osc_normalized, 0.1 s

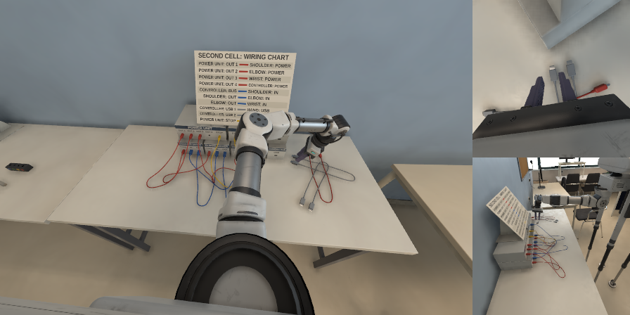R 784 -253 59, 12 32 -94, 94 -33 0, 30. Base. Head 5 49. Camera 248 7 634, 66 6 -75, 9 -100 0

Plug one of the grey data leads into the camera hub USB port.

[0.006, 0.007, -0.031, 0.000, 0.000, -0.014, 0.46, 0.000, 0.000, 0.000, 0.000, 0.000]
